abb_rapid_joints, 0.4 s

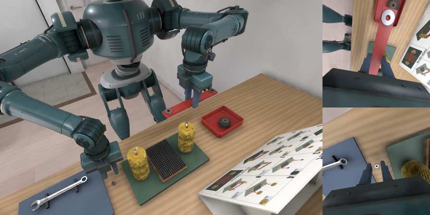R joints 93 48 -115 97 -92 67 -126, 468 -255 45, 0 -1 -100, 8 100 -1, 25. L joints 93 26 -86 95 -86 96 163, 460 77 207, -1 1 -100, 100 6 -1, 28. Torso joints 373. Base. Camera 804 -205 571, -68 32 -66, 48 88 -6
T_ROB_R: MoveAbsJ [92.6,48.3,-114.8,97.2,-91.6,67.2,-126.4], vmax, fine, tool0;
T_ROB_R: g_MoveTo 25.5;
T_ROB_L: MoveAbsJ [93.3,26.1,-85.9,94.9,-86.1,95.8,162.6], vmax, fine, tool0;
T_ROB_L: g_MoveTo 27.6;
Set_torso [373.2];
Set_base [0.0,0.0,0.0];

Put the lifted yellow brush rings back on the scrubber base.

T_ROB_R: MoveAbsJ [91.5,46.5,-114.2,92.3,-90.5,66.8,-128.5], vmax, fine, tool0;
T_ROB_L: MoveAbsJ [93.7,10.4,-87.4,78.0,-86.9,94.3,161.2], vmax, fine, tool0;
T_ROB_L: g_MoveTo 0.3;
Set_base [-0.1,0.0,0.0];
